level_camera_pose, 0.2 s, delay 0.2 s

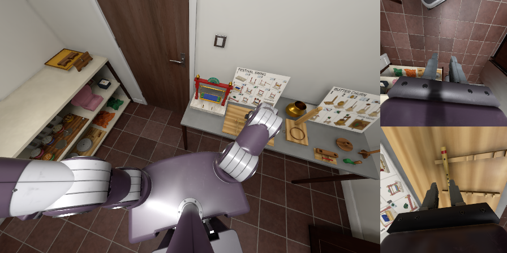R 471 907 526, 10 94 32, -29 34 -90, 28. L -485 568 -23, -1 100 0, -38 -1 -92, 30. Base. Camera 981, 0 89 46, 100 0 0
R618727382510594532471534410028 L379642244499600500462499408030 B500500500

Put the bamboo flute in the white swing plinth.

R617731383509594532472533410028
